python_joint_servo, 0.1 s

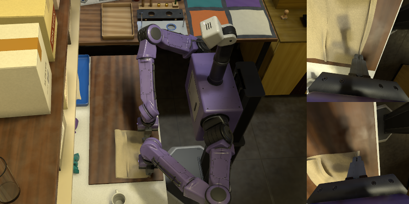R joints 123 -2 63 105 -41 -68 21, 342 82 13, 0 0 -100, -100 4 0, 2. L joints 133 78 43 137 62 97 -66, 353 271 13, 0 0 -100, -100 4 0, 2. Torso joints 741. Base. Camera 494 979 1540, -11 -58 -81, -99 10 6
right.servo_j([2.152, -0.029, 1.100, 1.839, -0.716, -1.192, 0.365])
right.gripper.move(0.002)
left.servo_j([2.317, 1.367, 0.747, 2.398, 1.082, 1.696, -1.153])
left.gripper.move(0.002)
torso.move(0.741)
base.move(0.000, 0.000, 0.000)

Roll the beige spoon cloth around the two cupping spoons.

right.servo_j([2.164, -0.009, 1.115, 1.823, -0.676, -1.229, 0.343])
right.gripper.move(0.003)
left.servo_j([2.341, 1.354, 0.768, 2.382, 1.113, 1.723, -1.175])
left.gripper.move(0.003)
base.move(0.000, 0.000, -0.001)
